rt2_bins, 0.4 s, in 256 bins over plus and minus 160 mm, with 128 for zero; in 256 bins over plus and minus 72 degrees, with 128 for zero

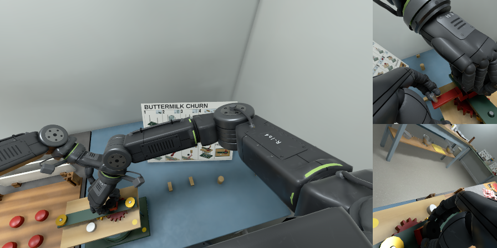R 319 167 244, 0 -1 -100, -51 86 0, 24, tips 12 22 104, 20 58 105, 5 59 105, -8 34 55, -18 33 49. L 388 187 244, -47 1 -88, 1 100 0, 40, tips 12 -13 104, 20 -65 106, 5 -66 105, -8 -33 55, -18 -33 50. Base. Camera 128 -16 809, 60 -16 -79, -25 -97 0

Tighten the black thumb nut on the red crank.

0 127 128 128 128 128 45 235 129 134 126 128 124 127 128 124 127 128 128 126 129 128 126 128 128 128 128 128 128 129 128 128 128 128 128 128 128 128 128 128 128 128 128 128 128 128 128 128
